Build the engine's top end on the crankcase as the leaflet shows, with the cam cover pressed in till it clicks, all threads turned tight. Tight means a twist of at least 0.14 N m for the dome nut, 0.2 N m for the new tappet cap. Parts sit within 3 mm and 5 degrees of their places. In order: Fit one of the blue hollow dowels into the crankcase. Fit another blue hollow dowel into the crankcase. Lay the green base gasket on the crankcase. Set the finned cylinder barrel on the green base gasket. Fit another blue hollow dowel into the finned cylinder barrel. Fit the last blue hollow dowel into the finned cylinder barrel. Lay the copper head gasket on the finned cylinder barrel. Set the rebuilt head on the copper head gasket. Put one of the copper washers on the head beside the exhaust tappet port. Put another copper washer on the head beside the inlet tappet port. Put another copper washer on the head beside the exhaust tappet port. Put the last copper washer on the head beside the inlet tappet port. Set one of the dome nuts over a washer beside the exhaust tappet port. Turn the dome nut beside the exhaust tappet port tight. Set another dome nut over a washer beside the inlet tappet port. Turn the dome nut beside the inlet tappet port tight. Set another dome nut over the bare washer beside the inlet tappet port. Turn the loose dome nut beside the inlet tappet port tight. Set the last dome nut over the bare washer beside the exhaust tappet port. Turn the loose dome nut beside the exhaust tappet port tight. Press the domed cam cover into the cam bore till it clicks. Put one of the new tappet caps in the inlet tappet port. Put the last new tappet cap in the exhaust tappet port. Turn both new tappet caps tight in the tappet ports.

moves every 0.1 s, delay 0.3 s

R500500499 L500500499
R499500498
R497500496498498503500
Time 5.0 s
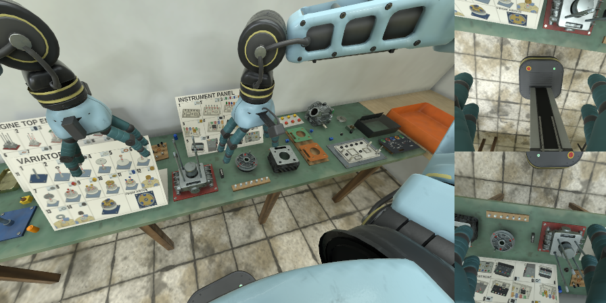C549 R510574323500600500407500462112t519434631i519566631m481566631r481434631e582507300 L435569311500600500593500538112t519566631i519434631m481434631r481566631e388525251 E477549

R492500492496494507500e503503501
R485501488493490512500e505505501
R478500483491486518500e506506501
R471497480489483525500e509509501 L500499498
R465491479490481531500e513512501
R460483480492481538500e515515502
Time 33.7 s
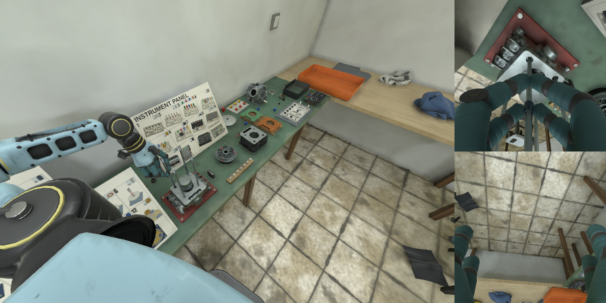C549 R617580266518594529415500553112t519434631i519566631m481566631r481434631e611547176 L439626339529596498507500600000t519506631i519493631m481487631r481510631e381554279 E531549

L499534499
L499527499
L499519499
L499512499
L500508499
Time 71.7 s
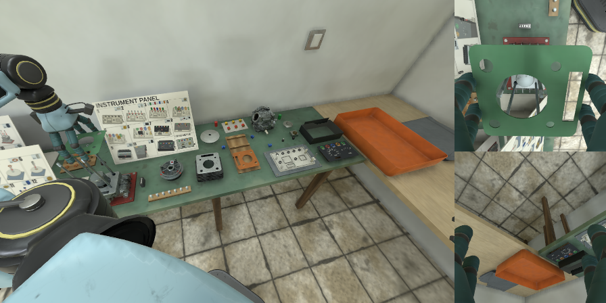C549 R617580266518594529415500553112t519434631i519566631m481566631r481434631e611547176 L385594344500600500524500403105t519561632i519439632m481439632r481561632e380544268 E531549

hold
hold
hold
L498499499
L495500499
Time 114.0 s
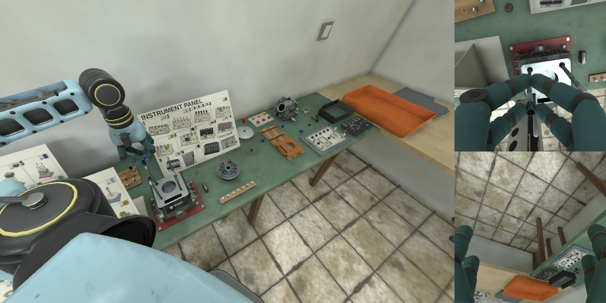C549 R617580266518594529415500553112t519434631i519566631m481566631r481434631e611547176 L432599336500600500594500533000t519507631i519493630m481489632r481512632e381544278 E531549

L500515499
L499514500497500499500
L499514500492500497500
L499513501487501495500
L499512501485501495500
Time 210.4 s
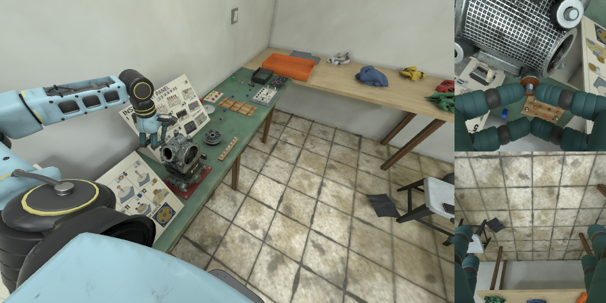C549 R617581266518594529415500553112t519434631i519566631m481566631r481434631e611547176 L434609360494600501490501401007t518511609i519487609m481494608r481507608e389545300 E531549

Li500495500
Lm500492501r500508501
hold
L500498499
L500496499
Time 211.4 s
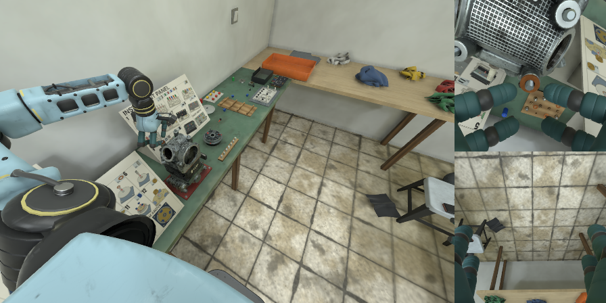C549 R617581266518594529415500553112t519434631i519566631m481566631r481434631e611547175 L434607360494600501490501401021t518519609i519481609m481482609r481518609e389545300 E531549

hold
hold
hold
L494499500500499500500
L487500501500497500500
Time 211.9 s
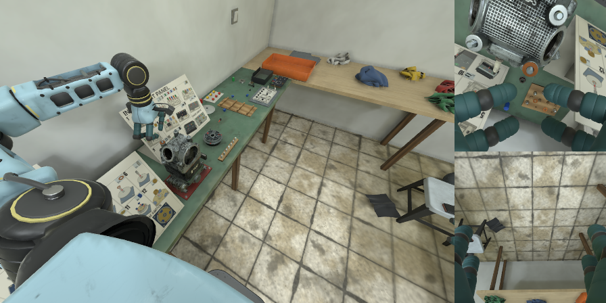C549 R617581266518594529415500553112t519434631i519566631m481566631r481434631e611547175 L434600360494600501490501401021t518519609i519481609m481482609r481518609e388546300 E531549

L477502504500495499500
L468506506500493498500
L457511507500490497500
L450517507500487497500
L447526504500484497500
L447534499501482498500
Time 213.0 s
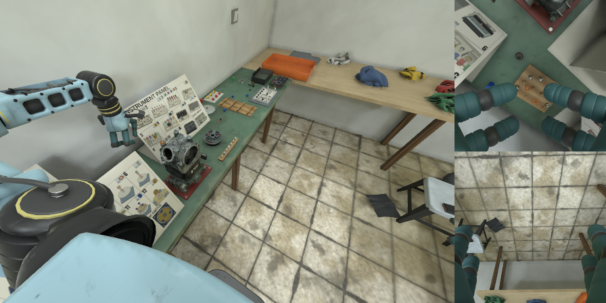C549 R617581266518594529415500553112t519434631i519566631m481566631r481434631e611548175 L405613363500600499519499402021t518519609i519481609m481482609r481518609e385541291 E531549

L475558467502483499500
L477557468501484498500
L478554470501486498500e500511505
L482547475501488499500e500513505
L486539480501490499500e501512507
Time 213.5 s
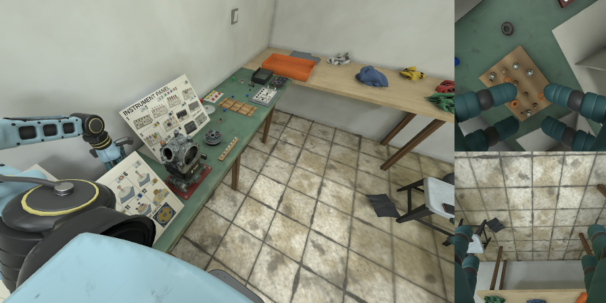C549 R617581266518594529415500553112t519434631i519566631m481566631r481434631e611547176 L391639352502600502546501411021t518519609i519481609m481482609r481518609e384540288 E531549

L490528485501493500500
L493518490501496500500
L496509494500498500500
L499503497500499500500
hold
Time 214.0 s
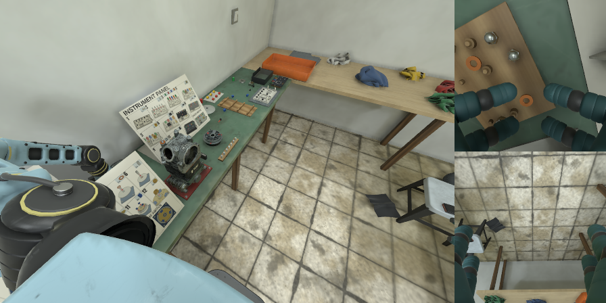C549 R617581266518594529415500553112t519434631i519566631m481566631r481434631e611547176 L384659341505600504561500421021t518519609i519481609m481482609r481518609e385545291 E531549

hold
hold
hold
hold
L501500500
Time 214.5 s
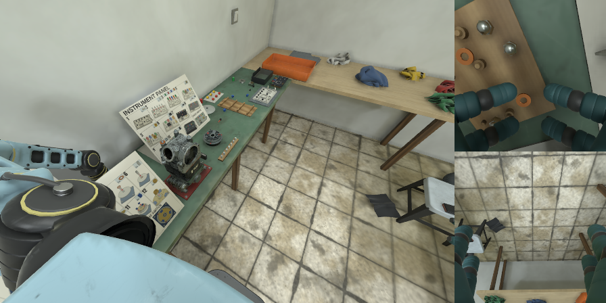C549 R617581266518594529415500553112t519434631i519566631m481566631r481434631e611547176 L383662340504600504563500422021t518519609i519481609m481482609r481518609e385546292 E531549

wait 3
L499502501500497500500
L498506504500495500500
L497512506500493500500
L498517506501493499500
L498517503
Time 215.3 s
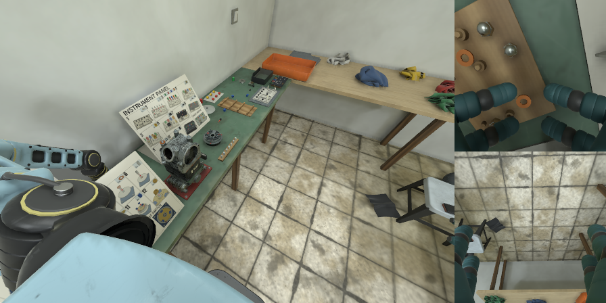C549 R617581266518594529415500553112t519434631i519566631m481566631r481434631e611547176 L383662340504600504563500423021t518519609i519481609m481482609r481518609e385546292 E531549

L499515501
L500511499
L500507499
L500503499
hold
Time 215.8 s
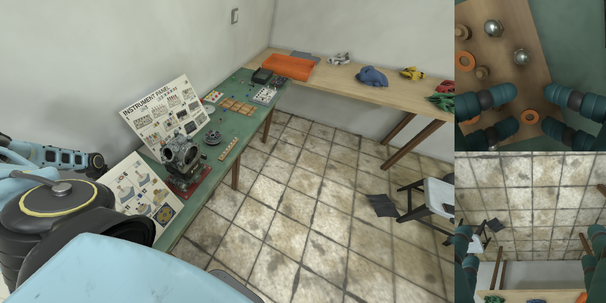C549 R617581266518594529415500553112t519434631i519566631m481566631r481434631e611547175 L382669343505600505569500428021t518519609i519481609m481482609r481518609e387551297 E531549

hold
L500502499500500500500
hold
Lm500499502r500501502
Lt500495500i500505500m500504501r500496501
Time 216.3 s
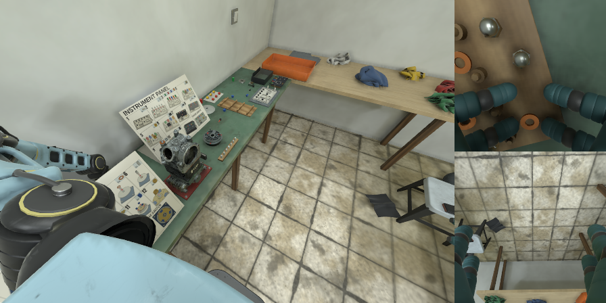C549 R617581266518594529415500553112t519434631i519566631m481566631r481434631e611547176 L382670343504600505570500428021t518519609i519481609m481482608r481518608e387552299 E531549

hold
Lt500495500i500505500m500504501r500496501
L500502499t500495500i500505500m500504501r500496501
Lt500495500i500505500m500504501r500496501
Lt500495500i500505500m500504501r500496501
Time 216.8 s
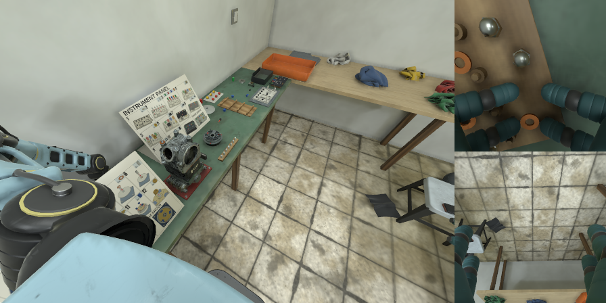C549 R617581266518594529415500553112t519434631i519566631m481566631r481434631e611547176 L382670343504600504570500428015t518515609i519484609m481484608r481516608e387552299 E531549

Lt500495500i500505500m500502501r500496501
Lt500495500i500505500m500499501r500501501
Lt500496500i500505500
Lt500500499i500501498m500502499r500498499
Li500501498m500503499
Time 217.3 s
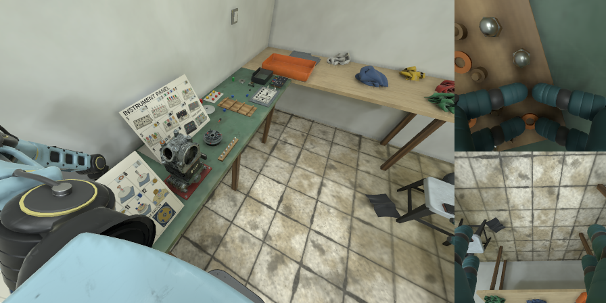C549 R617581266518594529415500553112t519434631i519566631m481566631r481434631e611547176 L381670343504600504570500428001t518508609i519491609m481488609r481512609e387552299 E531549

L500500499t500500498
L500498499i500502498m500503499r500497499
L501494499t500498499i500503498m500504498r500496498
L501489500500501500500
L502483501t500499500i500501499m500502499r500498499
L504479502500502500500
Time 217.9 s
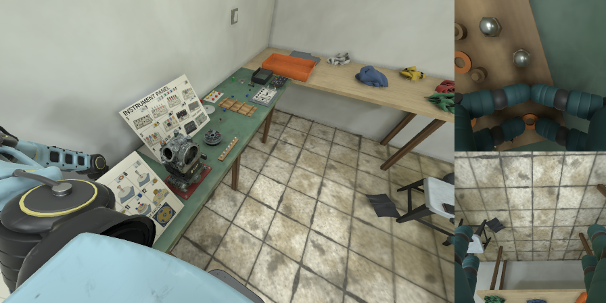C549 R617581266518594529415500553112t519434631i519566631m481566631r481434631e611547176 L382670343504600504570500428000t518507608i519493608m481488609r481512608e387552299 E531549

L506475505500503500500
L507472507500504500500m500502499r500497499
L508469508500505500500
L510467509500506500500
L512466511499507500500i500502499m500501500
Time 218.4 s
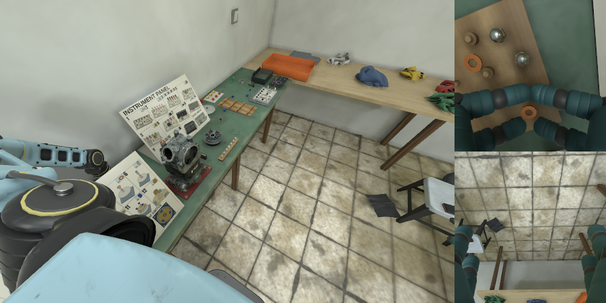C549 R617581266518594529415500553112t519434631i519566631m481566631r481434631e611547176 L383662344504600504567500426000t518506608i519493608m481489608r481511608e385547293 E531549

L513467513499508500500
L514468514499508500500m500501500
L515469515500508500500e499498496
L517470516500509500500e499501497
L517471517500509500500
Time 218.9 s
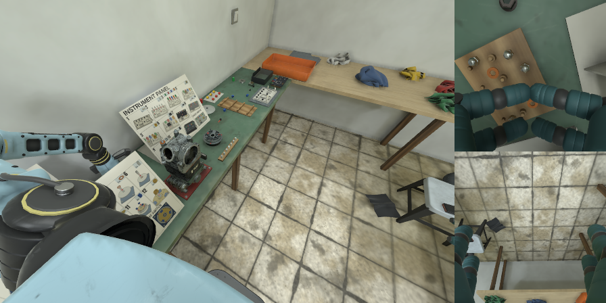C549 R617581266518594529415500553112t519434631i519566631m481566631r481434631e611547176 L388649349504600503561500420000t518506608i519493608m481490608r481509607e384543290 E531549

L518472517500510499500
L519473518499510499500
L520475519499510500500
L520475519500510500500
L521476519500511500500
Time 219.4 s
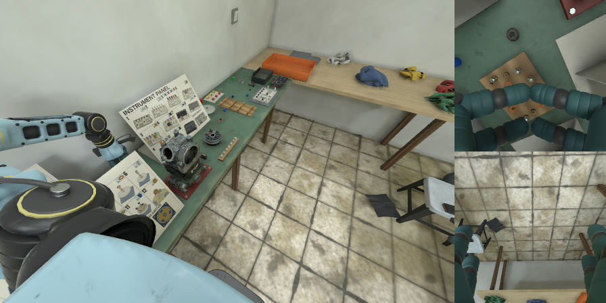C549 R617581266518594529415500553112t519434631i519566631m481566631r481434631e611547176 L395635356504600503549500413000t518506608i519493608m481491607r481509607e384542289 E531549

L522475518500511499500
L522475517500511499500
L523475516500511499500
L524476514500512500500
L525476512500512500500
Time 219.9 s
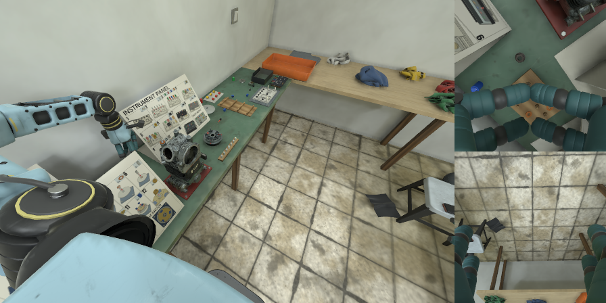C549 R617581266518594529415500553112t519434631i519566631m481566631r481434631e611547176 L405623366505600501533499405000t518506608i519493608m481491607r481509607e386544295 E531549

L527476510500512500500
L528477509500512499500
L529478507500512499500
L530479505500512500500
L532482503501512500500
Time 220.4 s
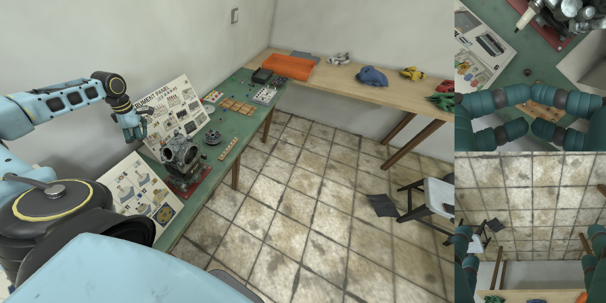C549 R617581266518594529415500553112t519434631i519566631m481566631r481434631e611547175 L415613371505600500517499401000t518506608i519493608m481491607r481509607e388547299 E531549

L533484502501512500500
L534488501501512499500
L535491500500511500500
L535495499500511500500
L534498498500510500500
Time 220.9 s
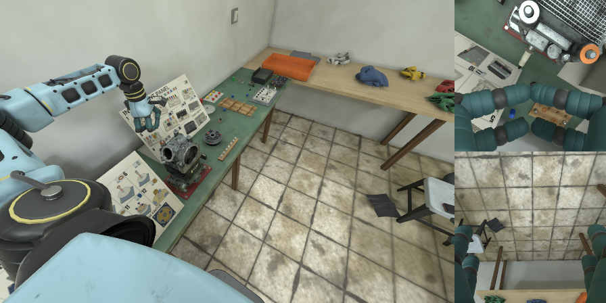C549 R617581266518594529415500553112t519434631i519566631m481566631r481434631e611547175 L429604374506600499498500400000t518506608i519493608m481491607r481509607e391549306 E531549

L531501497500510499500
L527502497501508499500
L522503497501507499500
L518503497500505500500
L513503498500504500500
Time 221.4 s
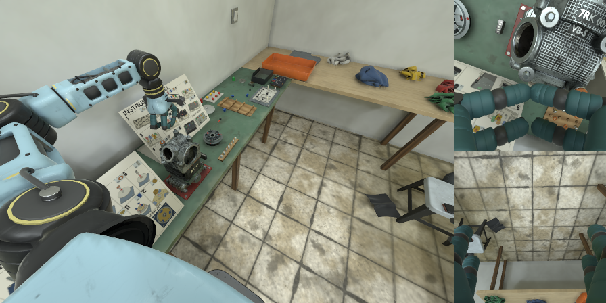C549 R617581266518594529415500553112t519434631i519566631m481566631r481434631e611547175 L444602374505600499481500402000t518506608i519493608m481491607r481509607e396552312 E531549

L508502498
L504501498
L502500498500501499500
L500500499
hold
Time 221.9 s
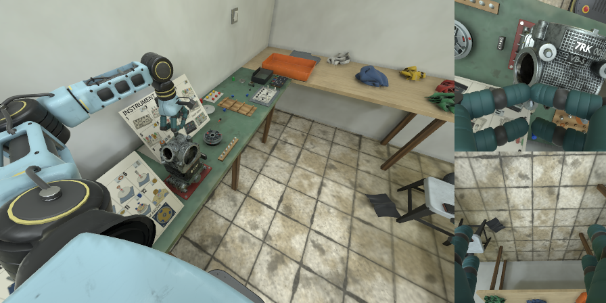C549 R617581266518594529415500553112t519434631i519566631m481566631r481434631e611547175 L452604373506600499473500404000t518506608i519493608m481491607r481509607e399554315 E531549

hold
hold
hold
hold
L499499498
hold
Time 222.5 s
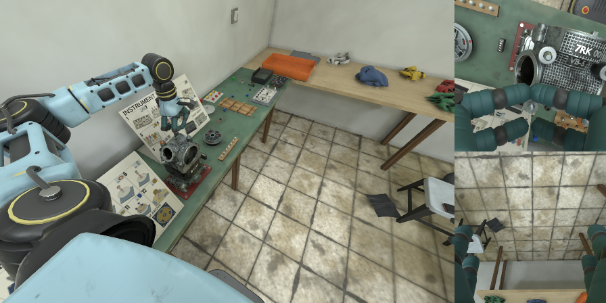C549 R617581266518594529415500553112t519434631i519566631m481566631r481434631e611547175 L452604373506600498473500404000t518506608i519493608m481491607r481509607e399554315 E531549

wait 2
L496498499500499500500t500499500i500501500m500500501r500500501
L492497498t500506508i500494508m500493509r500507509
L487496498500498501500t500525519i500476519m500476520r500524520
L484495497500497501500t500539521i500462521m500464522r500537522
L479494497499496501500i500465515m500470515r500531515
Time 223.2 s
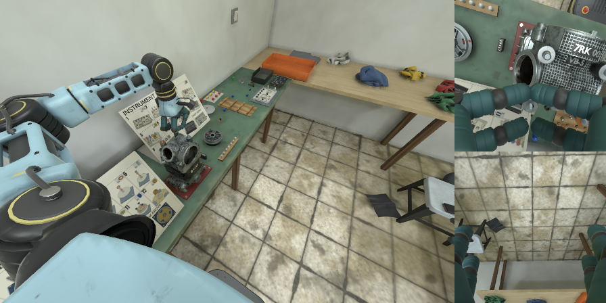C549 R617581266518594529415500553112t519434631i519566631m481566631r481434631e611547175 L452604373506600498473500404000t518506609i519493608m481491608r481509607e399554315 E531549

L475494496499495500500t500522505i500475507m500478507r500522507
L469495495499494500500i500488502
L463497495500493501500r500505501
L459499494499492501500t500501500
L457502494499492501500
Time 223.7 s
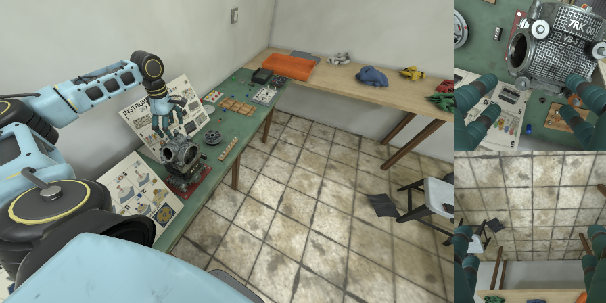C549 R617581266518594529415500553112t519434631i519566631m481566631r481434631e611547175 L444602372506600498478499403071t519545631i519457630m481458630r481543630e396552312 E531549

L456506493499492501500
L456510492500491502500
L457514491500491502500e490494481
L458518489500491502500e491497482
L461522488500491502500e492496482
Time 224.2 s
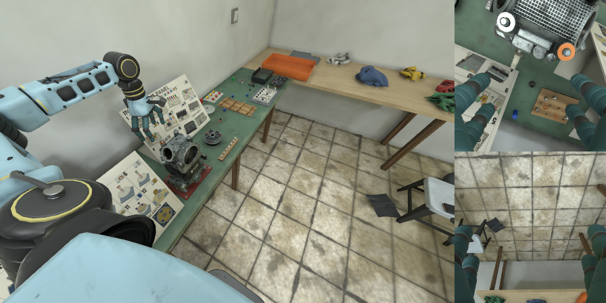C549 R617581266518594529415500553112t519434631i519566631m481566631r481434631e611547175 L427602370505600497489498401080t519548631i519452631m481453631r481548631e390547303 E531549

L463525486500491502500
L465527484500490502500
L466527483501490502500
L469527482501491502500
L472526481501492502500
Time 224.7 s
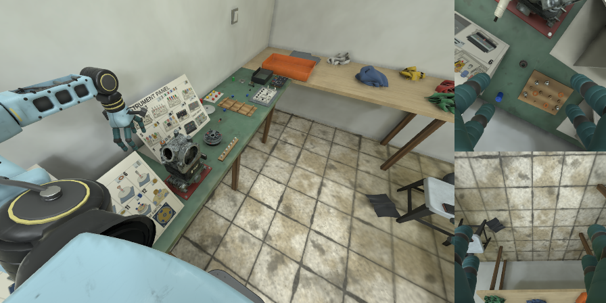C549 R617581266518594529415500553112t519434631i519566631m481566631r481434631e611547175 L408611366503600498503498400080t519548631i519452631m481452631r481548631e386545294 E531549

L476524483501493501500
L480520485501493501500
L484517488501495501500
L487514489501496501500
L490511491501497501500
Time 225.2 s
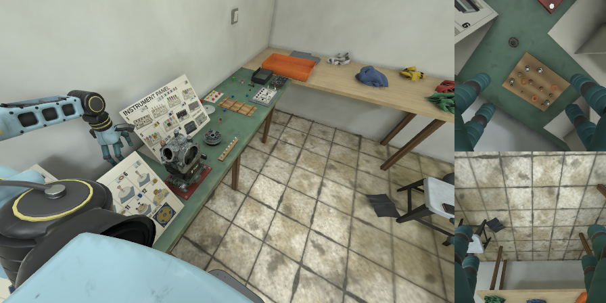C549 R617581266518594529415500553112t519434631i519566631m481566631r481434631e611547176 L395624359501600499517499401080t519548631i519452631m481452631r481548631e384542288 E531549

L493507493500497500500
L496504496500498500500
hold
L499500499
hold
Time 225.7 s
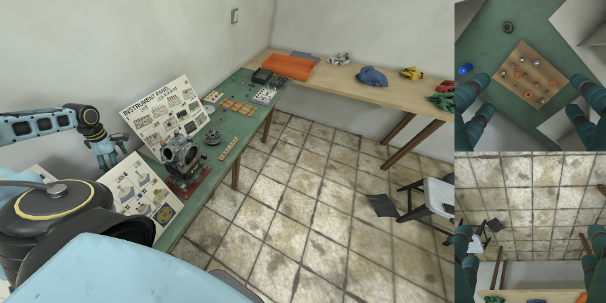C549 R617581266518594529415500553112t519434631i519566631m481566631r481434631e611547176 L389630355500600500524500403080t519548631i519452631m481452631r481548631e383541286 E531549

hold
L498502499t500492494i500510490m500510490r500490490
L497505498500499500500t500486487i500513487m500512487r500487487
L495509498500498500500t500482483i500517483m500517483r500483483
L494511498501497500500t500486486i500514486m500513486r500486486
L492515498501496499500t500491489i500511489m500510489r500490489
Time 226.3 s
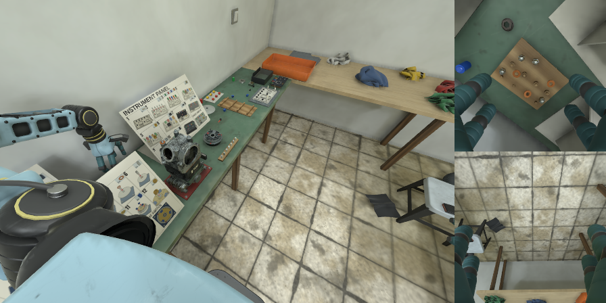C549 R617581266518594529415500553112t519434631i519566631m481566631r481434631e611547176 L388631355500600500525500403071t519544629i519456628m481457628r481543628e383541286 E531549

L489518498501495499500t500492494i500509493m500509493r500491493
L487522498501494499500t500492497i500508496m500508496r500492496
L485525498501494499500t500499500i500501500m500501500r500499500
L484528498501493499500t500497498i500504497m500504497r500496497
L483530497501493499500t500499499i500502499m500502499r500498499
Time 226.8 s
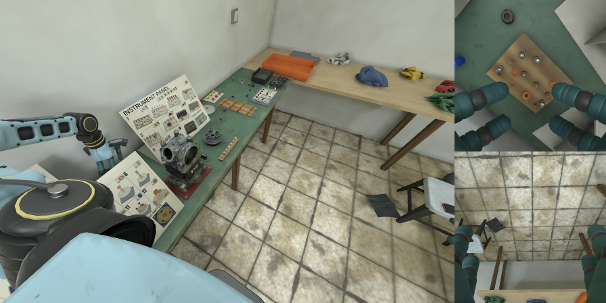C549 R617581266518594529415500553112t519434631i519566631m481566631r481434631e611547176 L385638354501600501530500405033t519524610i519475610m481475611r481525610e384543288 E531549

L483530497501493498500t500496498i500505497m500505497r500495497
L484528497501493498500t500497499i500505498m500505498r500495498
L486525497501494499500t500499500i500501500m500501500r500499500
L487522497501494500500t500498499i500503499m500503499r500497499
L489518498501495500500t500500501i500500501m500500501r500500501
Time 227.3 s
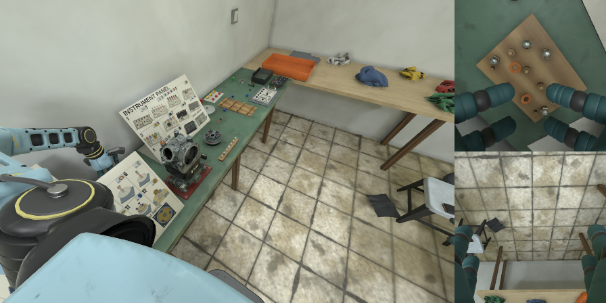C549 R617581266518594529415500553112t519434631i519566631m481566631r481434631e611547176 L377652354504600502541500409022t519519608i519481608m481481608r481519608e386548295 E531549

L491514498t500498499i500503499m500503499r500497499
L494511499501498500500t500501501i500499501m500499501r500501501
L495508498500498500500t500500501i500499501m500499501r500501501
L497505499
Li500499501r500501501
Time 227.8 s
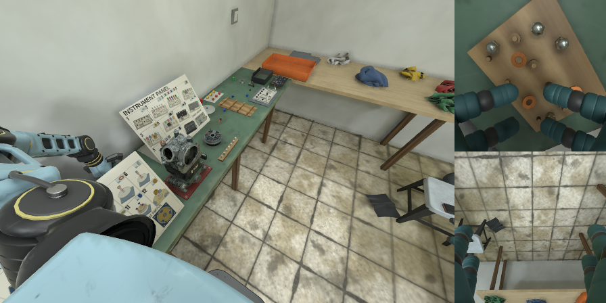C549 R617581266518594529415500553112t519434631i519566631m481566631r481434631e611547176 L373660353505600503547500412019t519518608i519483607m481483608r481517608e388552299 E531549

L500500499
hold
hold
L500503499
L500507499501500499500
L500513499
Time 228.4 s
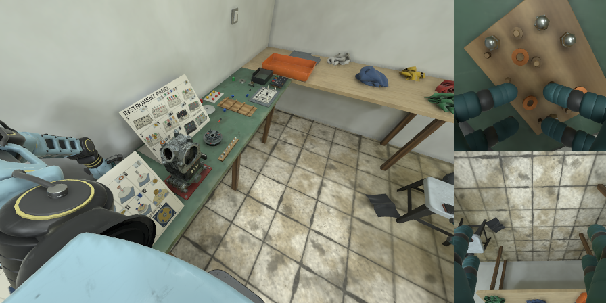C549 R617581266518594529415500553112t519434631i519566631m481566631r481434631e611547176 L371662353505600503548500412020t519518609i519482609m481481609r481518609e389553301 E531549

L499516499
L500517499
L500514499
L500510499
L500506499
